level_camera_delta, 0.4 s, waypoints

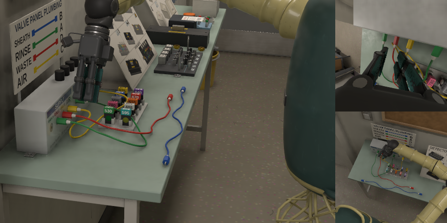R -188 513 1337, -13 89 -43, 21 45 87, 27. Camera 628, 2 38 92, 100 -4 0

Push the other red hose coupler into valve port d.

R585477555496544507506
